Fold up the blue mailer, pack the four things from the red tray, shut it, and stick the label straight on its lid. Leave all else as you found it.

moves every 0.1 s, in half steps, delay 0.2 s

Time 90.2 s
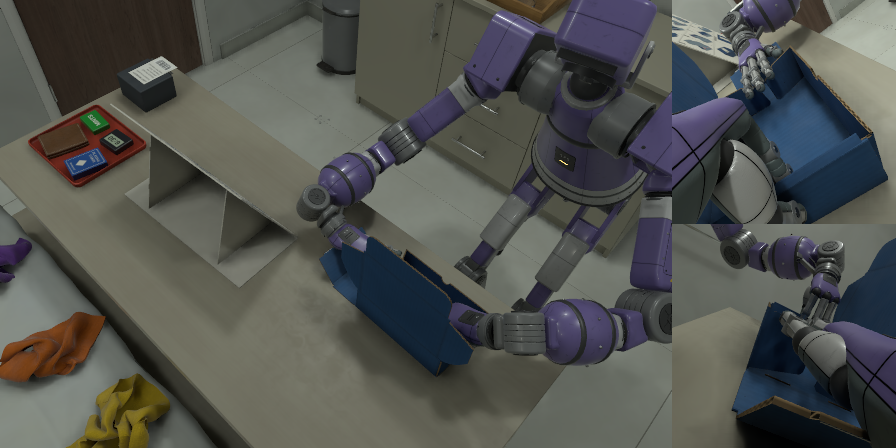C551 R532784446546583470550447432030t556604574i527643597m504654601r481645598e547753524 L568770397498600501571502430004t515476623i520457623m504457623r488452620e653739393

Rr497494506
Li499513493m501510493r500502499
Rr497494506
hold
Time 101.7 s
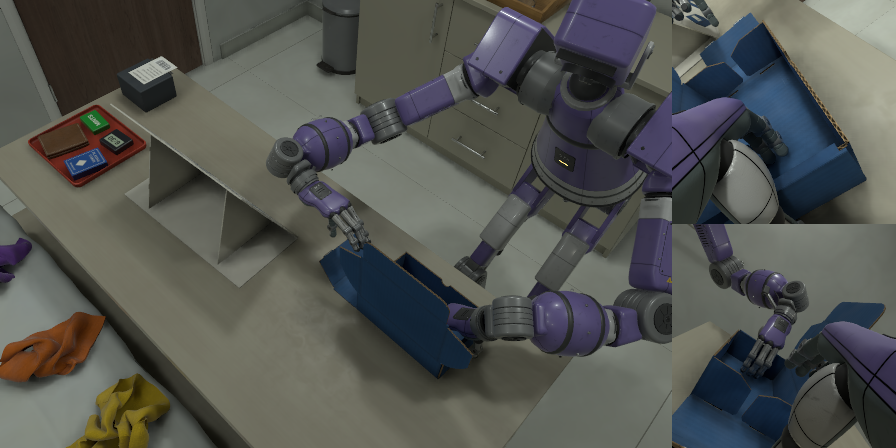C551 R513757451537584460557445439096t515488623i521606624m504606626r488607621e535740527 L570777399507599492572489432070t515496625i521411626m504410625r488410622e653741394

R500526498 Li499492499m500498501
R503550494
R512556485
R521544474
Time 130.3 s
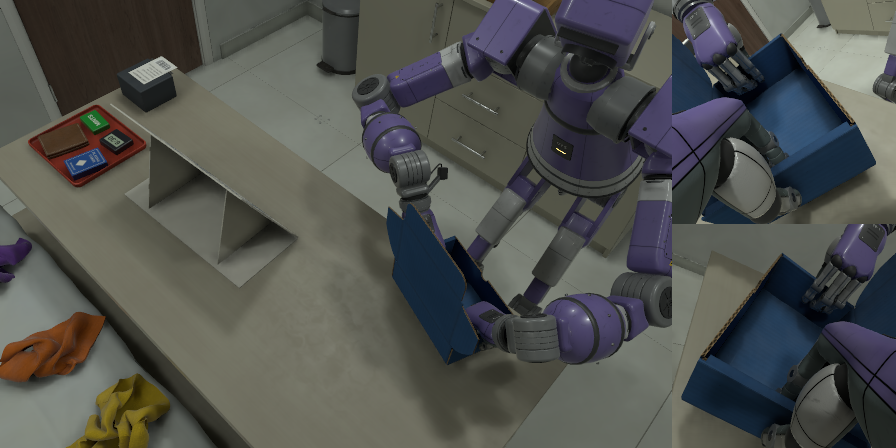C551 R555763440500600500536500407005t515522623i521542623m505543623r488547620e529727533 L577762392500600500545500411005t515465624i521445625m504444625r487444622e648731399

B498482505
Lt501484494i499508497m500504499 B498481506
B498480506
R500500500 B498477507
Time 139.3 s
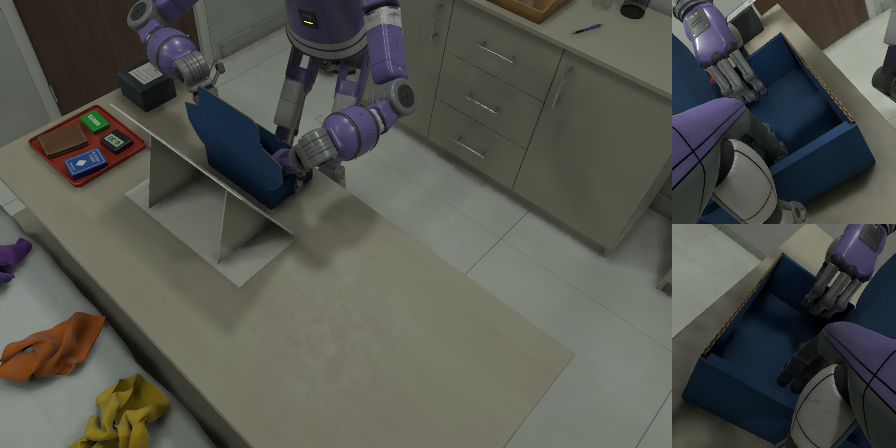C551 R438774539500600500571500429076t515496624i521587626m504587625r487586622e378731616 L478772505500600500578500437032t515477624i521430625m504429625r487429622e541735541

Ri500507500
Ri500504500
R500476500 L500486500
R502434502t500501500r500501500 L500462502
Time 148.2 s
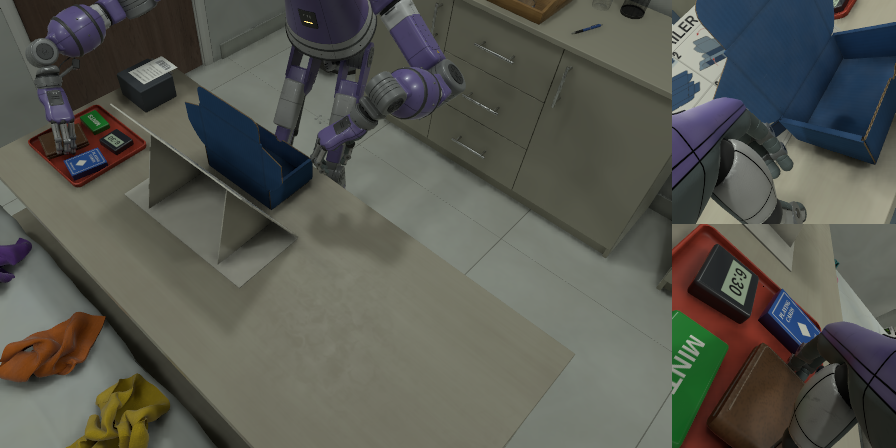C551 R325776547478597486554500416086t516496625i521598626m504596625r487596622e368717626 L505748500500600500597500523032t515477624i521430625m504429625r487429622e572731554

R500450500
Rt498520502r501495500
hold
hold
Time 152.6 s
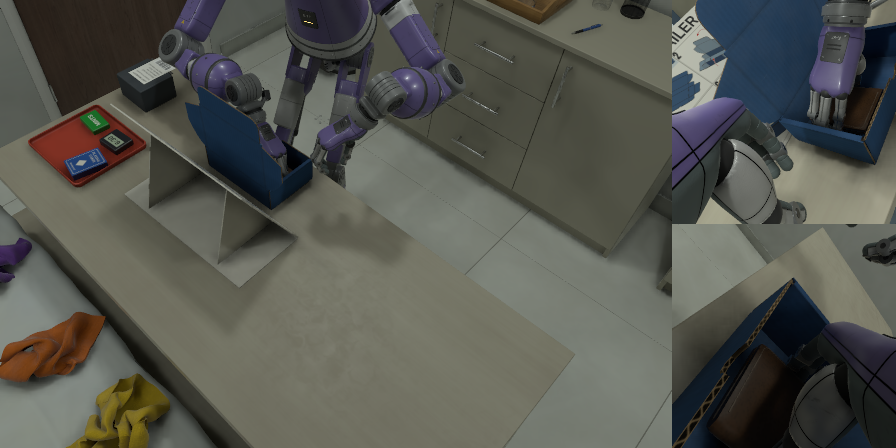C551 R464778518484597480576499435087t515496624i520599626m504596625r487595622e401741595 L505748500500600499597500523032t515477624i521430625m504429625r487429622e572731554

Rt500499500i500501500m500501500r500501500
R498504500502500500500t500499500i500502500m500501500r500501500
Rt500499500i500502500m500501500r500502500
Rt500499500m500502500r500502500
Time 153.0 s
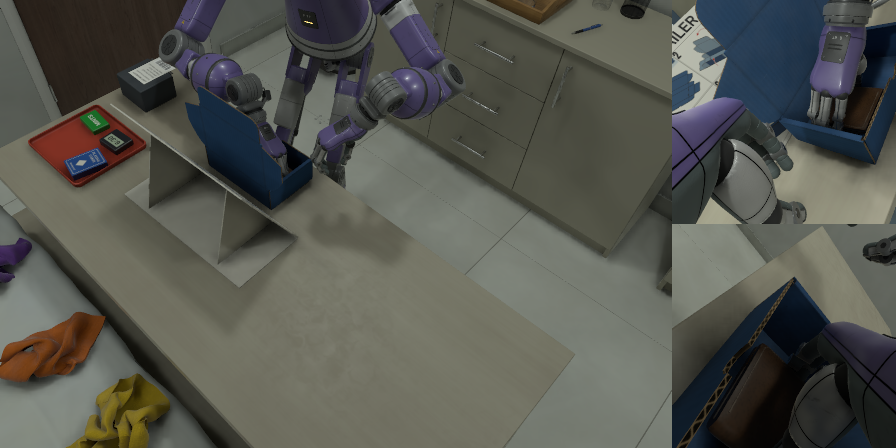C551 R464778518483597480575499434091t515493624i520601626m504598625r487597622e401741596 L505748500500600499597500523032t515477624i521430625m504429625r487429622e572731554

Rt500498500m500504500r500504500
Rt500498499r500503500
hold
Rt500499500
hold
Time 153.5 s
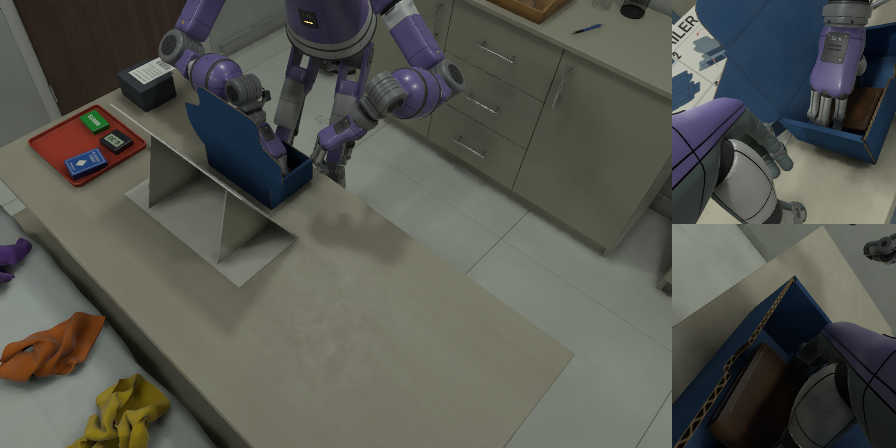C551 R463778518483597480575500434096t515490623i520602625m504602625r487601622e401741595 L505748500500600499597500523032t515477624i521430625m504429625r487429622e572731554

hold
Rt500501500
Ri500498500
Ri501498501
hold
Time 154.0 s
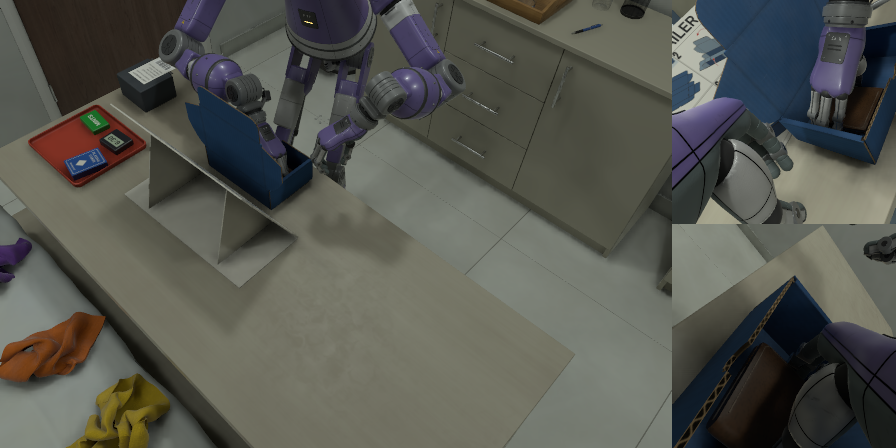C551 R463778518483597480575500434096t515490624i520602625m504602625r487601622e401741595 L505748500500600499597500523032t515477624i521430625m504429625r487429622e572731554

Ri501498501
hold
hold
Ri500497500
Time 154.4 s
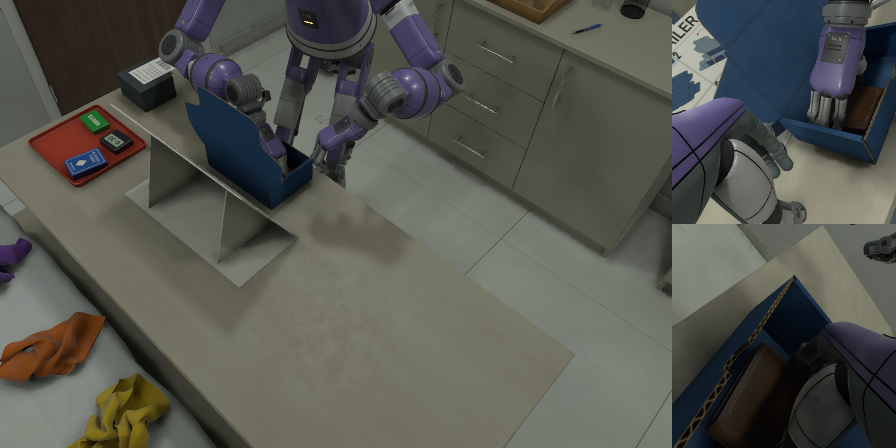C551 R463778518483597480575500434096t515490623i521602625m504602625r487601622e401741595 L505748500500600499597500523032t515477624i521430625m504429625r487429622e572731554

hold
hold
hold
Ri500497501
Ri500495501
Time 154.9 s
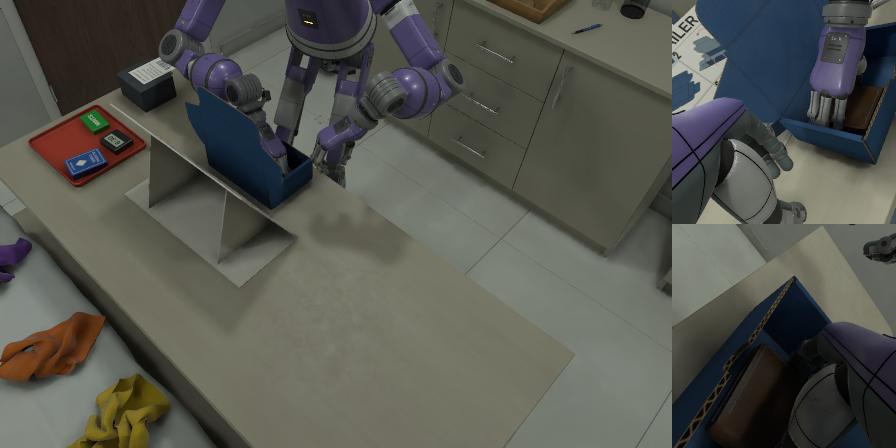C551 R464778518483597480575499434096t515490623i520600625m504602625r487601622e401741596 L505748500500600499597500523032t515477624i521430625m504429625r487429622e572731554

Ri500493502
Ri500492502
Ri500491502
Ri500491502
Ri500491502
Ri500491502
Ri500491501
Ri500491501
Rt500502500
Rt500503501i501491502
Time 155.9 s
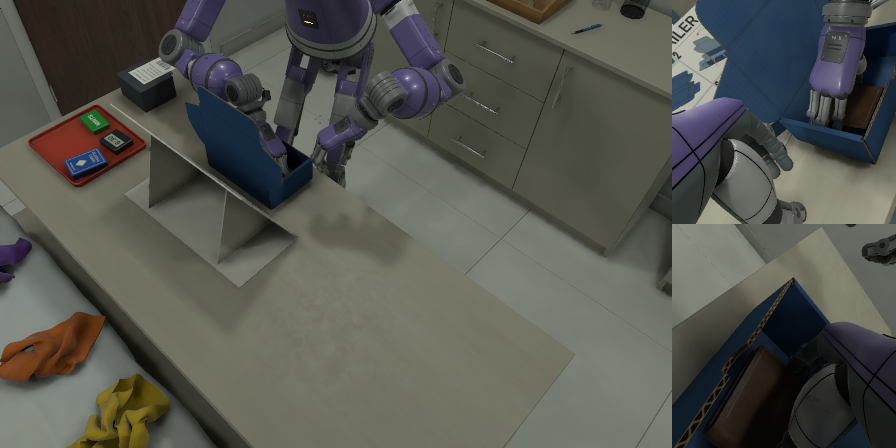C551 R464778518484597480575499434095t515489623i520595627m504602625r487601622e401741596 L505748500500600499597500523032t515477624i521430625m504429625r487429622e572731554

hold
hold
Rt501505501i501492501
hold
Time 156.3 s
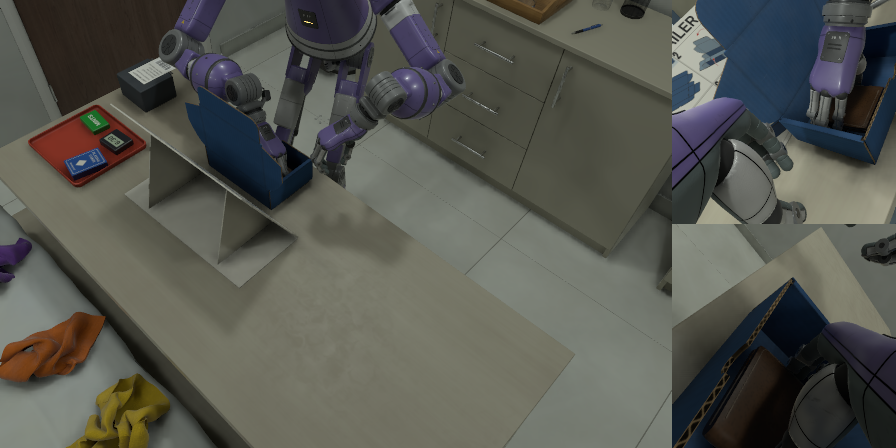C551 R464778518484597480575499434094t515489623i520595627m504602625r487601622e401741596 L505748500500600499597500523032t515477624i521430625m504429625r487429622e572731554

Rt501506501i501493501
hold
hold
Rt500504501
hold
hold
hold
Rt499504501
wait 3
R500496502
R500460502
R498416500i500493501
R491396507
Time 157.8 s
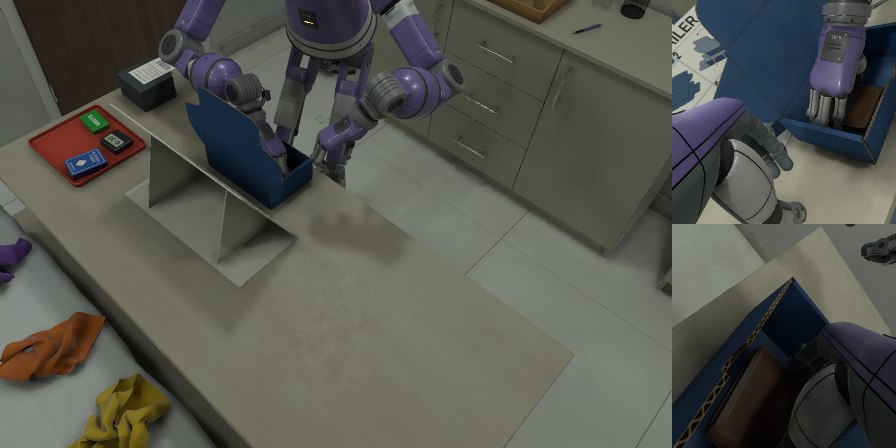C551 R463777519483597481575500434093t515490623i521594627m504602625r487601622e401740595 L505748500500600499597500523032t515477624i521430625m504429625r487429622e572731554

R480400520
R455428541i499495501e450466513
R437456559
R424476570 L498500502
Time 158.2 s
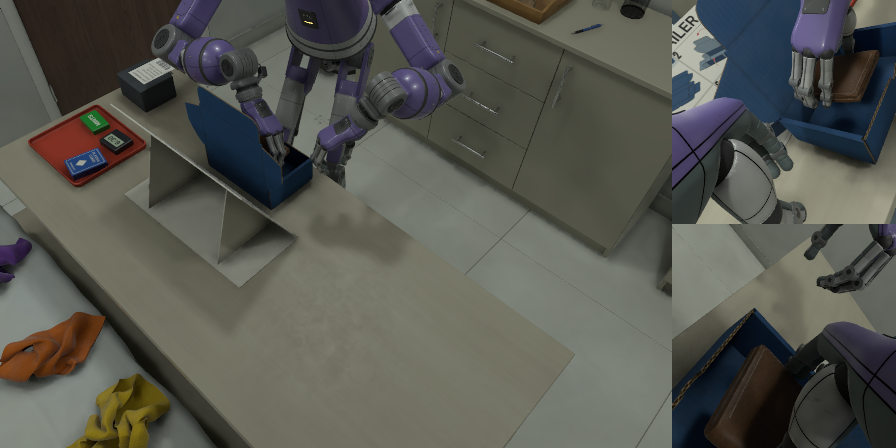C551 R460757522483597480575500434093t515489623i521593627m504602625r487601622e395733593 L505748500500600499597500523032t515477624i521430625m504429625r487429622e572731554

R422492572i499495500
R422498572i499496500
R421500574t501505501
R419500573
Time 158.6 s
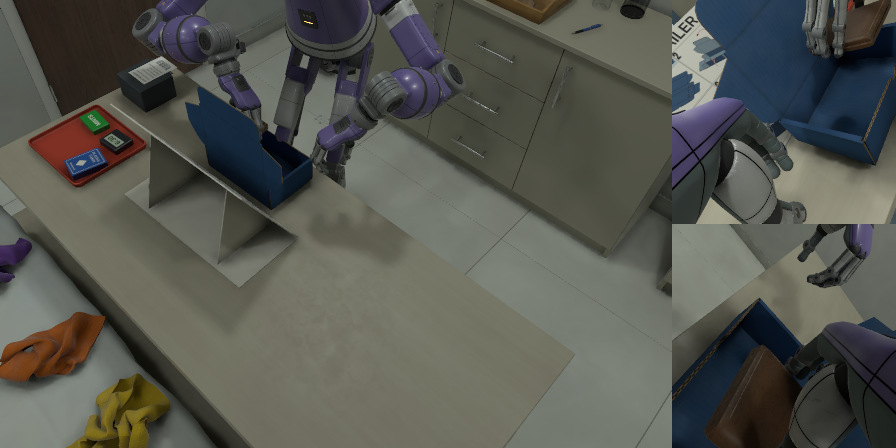C551 R444752536483597480575500434093t515489623i520593627m504602625r487601622e380729610 L505748500500600499597500523032t515477624i521430625m504429625r487429622e572731554

R418500569i500495501
R413500559502502500500
R404502546502504500500
R398502527502508498500
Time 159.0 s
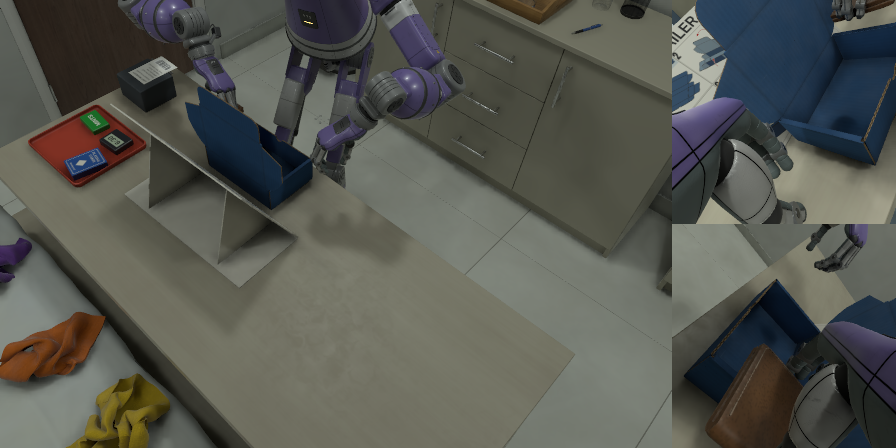C551 R424752553483597480575500434093t515491623i520594627m504602625r487601622e368720633 L505748500500600499597501523032t515477624i521430625m504429625r487429622e572731554

R396504509502510498500
R396504490502510498500
R394506478502512498500t499504501
R395510468502512498500i500494501
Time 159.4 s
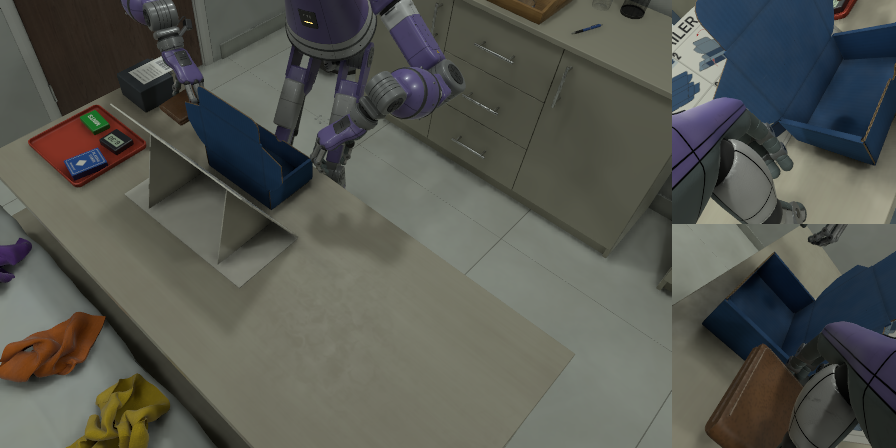C551 R405752556483597482571500430093t515491623i520594627m504602625r487601622e364709647 L505748500500600499597500523032t515477624i521430625m504429625r487429622e572731554

R398514460502510500500
R407516453502508500500
R409518448500508500500
R410522446500508500500t500505501e506522446
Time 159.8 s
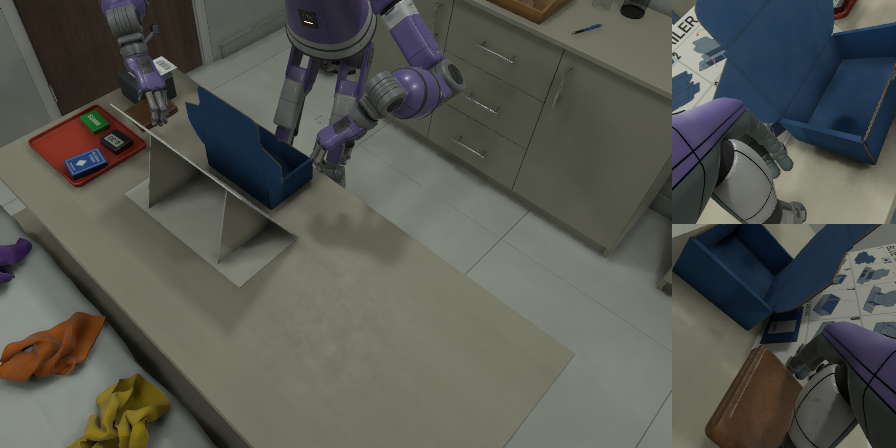C551 R381755547483597485565500424093t515490623i520594627m504602625r487601622e364711644 L505748500500600499597500523032t515477624i521430625m504429625r487429622e572731554

R410522444500508500500
R410522442502508500500
R412522442502508502500
R412522442500508502500
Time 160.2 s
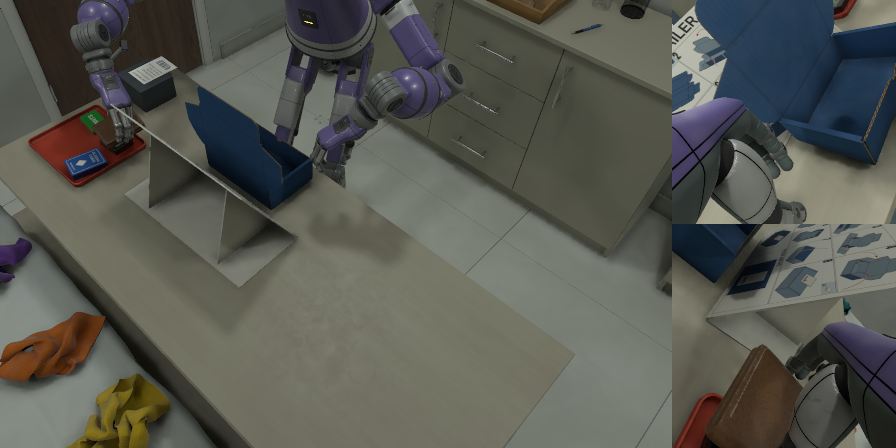C551 R364759537484598486562499421093t515490623i520594627m504602625r487601622e366715630 L505748500500600499597500523032t515477624i521430625m504429625r487429622e572731554

R417520446500506502500
R451512466500504502500
R483504488
Rt501504501
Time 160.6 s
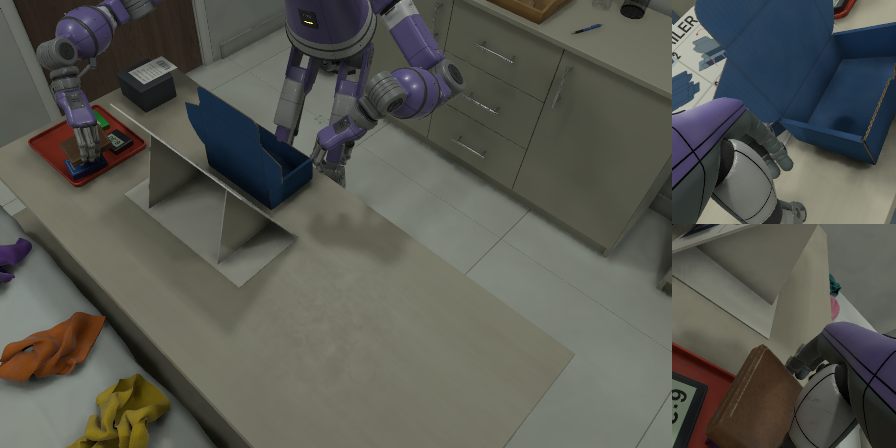C551 R346764525484598488558499419093t515490623i520594627m504602625r487601622e371716613 L505748500500600499597500523032t515477624i521430625m504429625r487429622e572731554

R500498500i499495501
hold
hold
hold
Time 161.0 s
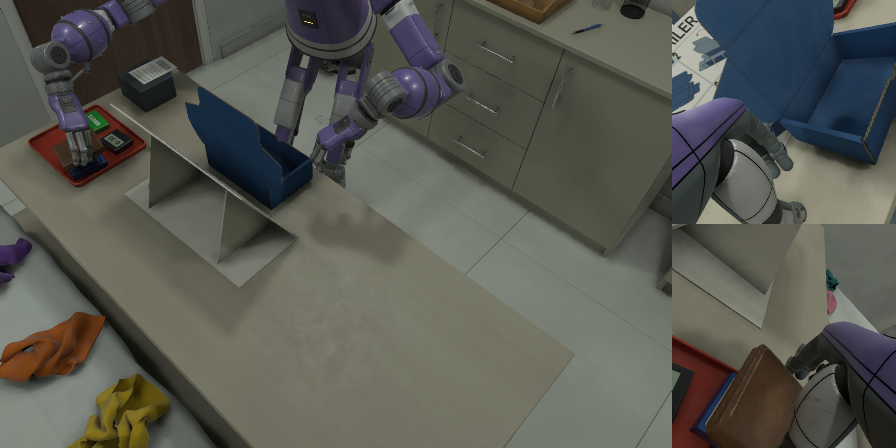C551 R345764525483598488558500418093t515490623i520594627m504602625r487601622e371716613 L505748500500600499597500523032t515477624i521430625m504429625r487429622e572731554

R512500515502516500500t500507503i501501500m500497500r501497500
R525500529502530500500t500506502i501506499m500495500r501495500
R532500536500536500500t500505501i501506498m500495500r500495500
R532498536498538500500t500502500i500503499m500495500r500495500
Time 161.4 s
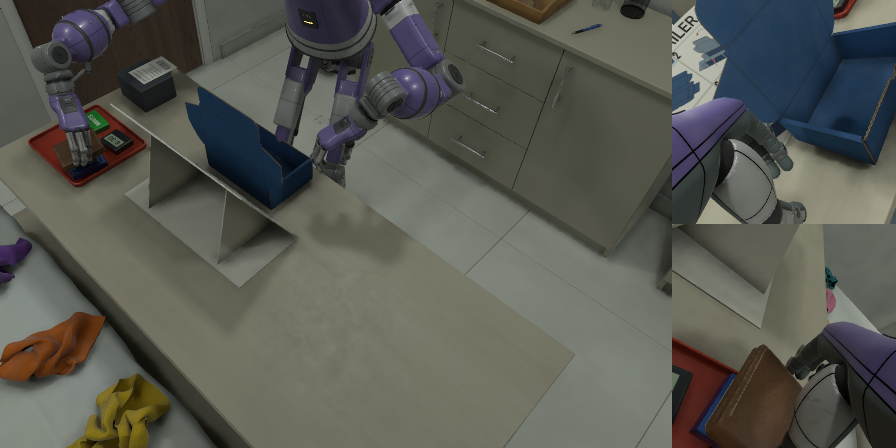C551 R347764527482598490551501414093t515491624i520597627m504600625r487600622e369717620 L505748500500600500597500523032t515477624i521430625m504429625r487429622e572731554

R532500536500538498500t500504501i500499500m500499500r500497500e485488563
R530502534500536498500t500513501i500493501m500496500e488484551
R530502534500536498500t500505500i500495500m500498500
R530500534500536498500
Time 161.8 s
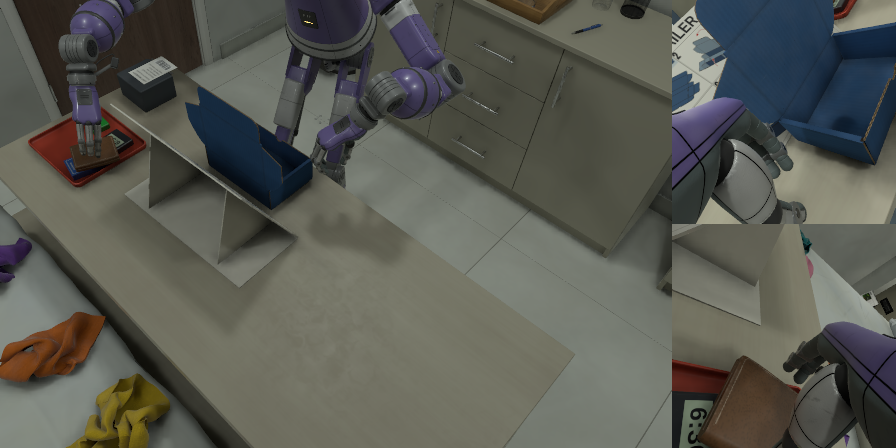C551 R354764534479598495526501403086t515496625i521600626m504595625r488594622e366715634 L505748500500600500597500523032t515477624i521430625m504429625r487429622e572731554

R532500534500538498500i500499499
R529500531500534500500t500503500i500499500m500498500
R518500518500520500500t500512501i500495501m500496500
R505500507500508500500t500499500i500499500m500501500
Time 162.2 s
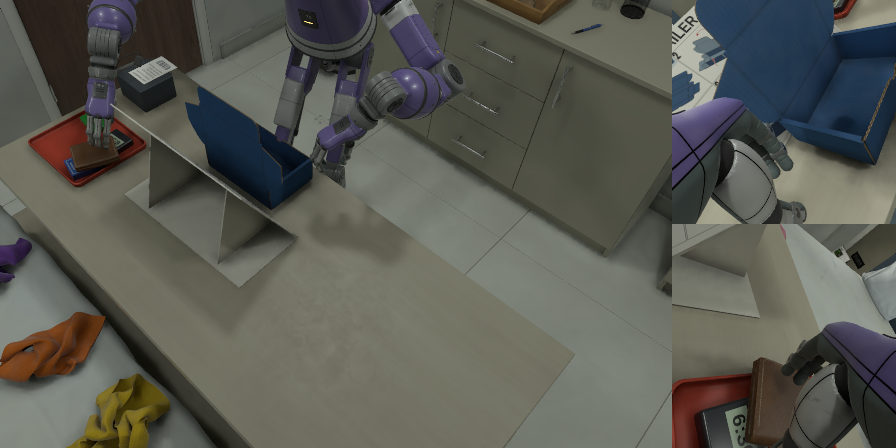C551 R361764543479598501497500400078t515501625i521594626m504593625r488594622e365714641 L505748500500600499597500523032t515477624i521430625m504429625r487429622e572731554

Rm500502500
hold
R500500498500498498500t500494499i500504499m500504500r500503500
R495496491500490496500t500491499i500509500m500509500r500508500
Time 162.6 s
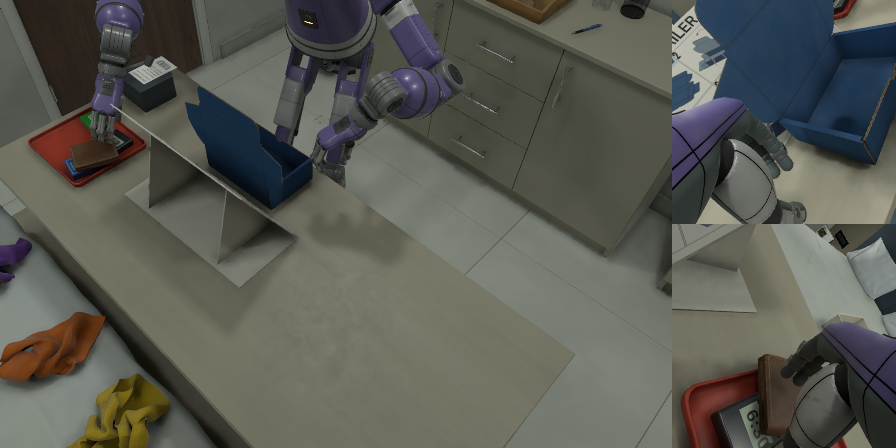C551 R361764544479598501493500400076t515502625i521593626m504593625r488594622e365714641 L505748500500600499597500523032t515477624i521430625m504429625r487429622e572731554

R486492484501482492500t500488498i500511499m500512500r500512500
R482492482501478490500i500508499m500509500
R482492482501478490500t500495499r500505500
R484492482503478490500
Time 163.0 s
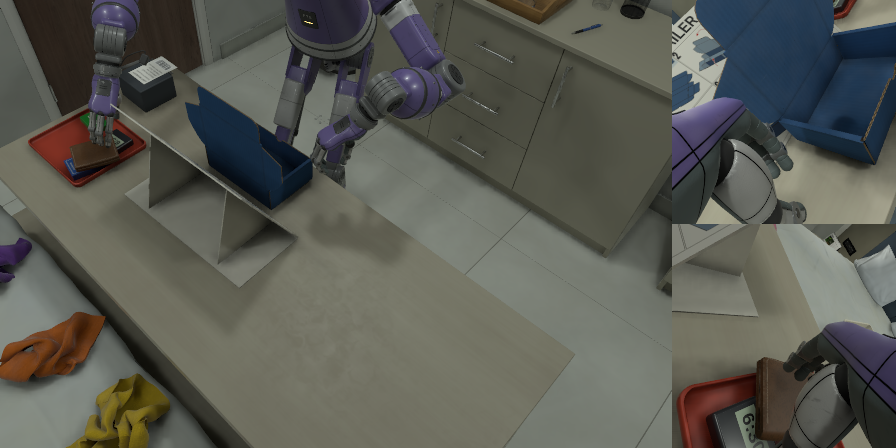C551 R360763541483599500502501400096t515491623i521604625m504604625r488604622e365713639 L505748500500600499597500523032t515477624i521430625m504429625r487429622e572731554

R484490480503476490500
R484490480501476492500
R482492480501478492500
R482492480501478490500
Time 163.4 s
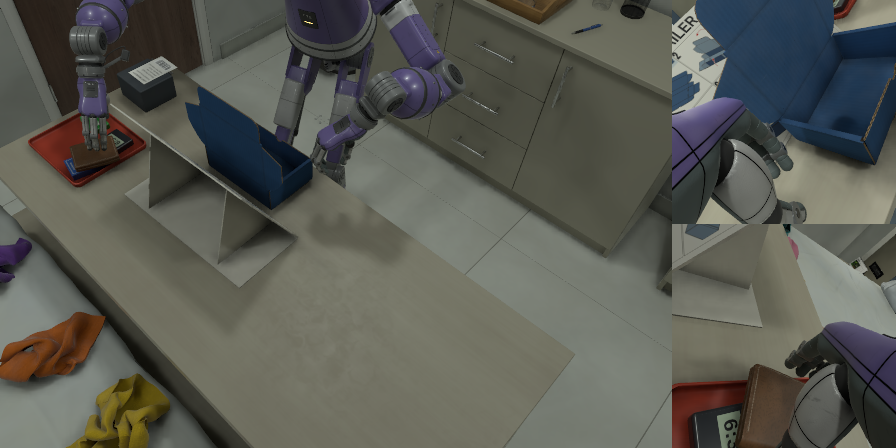C551 R356761537491600500521502402096t515488623i521606624m504606625r488607622e366714633 L505748500500600499597500523032t515477624i521430625m504429625r487429622e572731554

R482490480501476490500
R482490480501476492500
R484492482501478492500
R491496489
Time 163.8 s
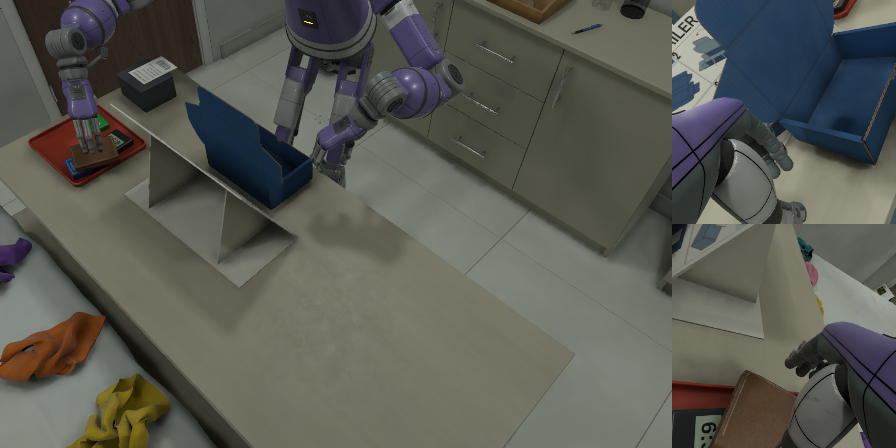C551 R353759533497600500536501407096t515488623i521606624m504606625r488607622e367715622 L505748500500600499597500523032t515477624i521430625m504429625r487429622e572731554

hold
hold
hold
R500500500
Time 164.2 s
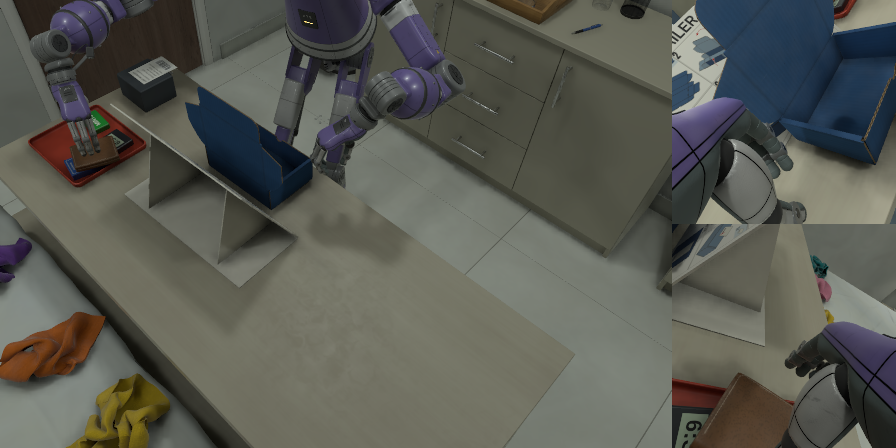C551 R352758531500600500543500410096t515488623i521606624m504606625r488607622e368714618 L505748500500600499597500523032t515477624i521430625m504429625r487429622e572731554

hold
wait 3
R500500500500498500500
hold
hold
